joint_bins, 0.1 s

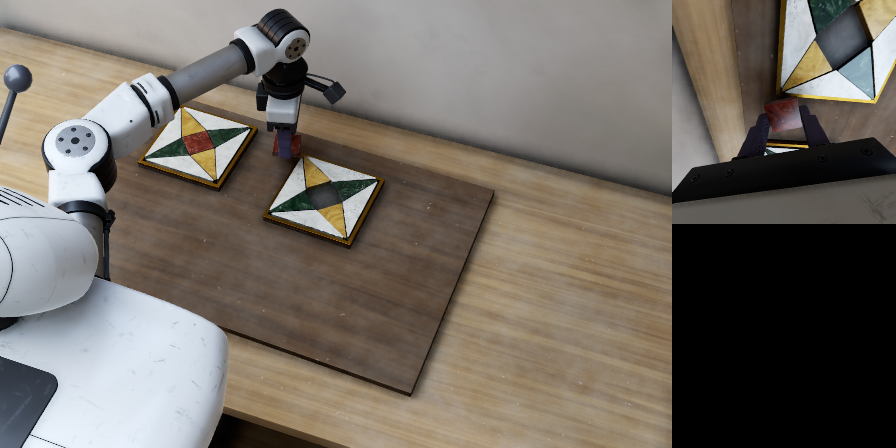R joints -35 98 91 69 82 92 41, 870 7 62, 1 1 -100, -97 -25 -1, 43. Torso joints 597. Base. Camera -225 -464 1279, 60 21 -77, 34 -94 1

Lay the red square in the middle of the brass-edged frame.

128 130 128 142 126 127 94 80 128 128 128 128
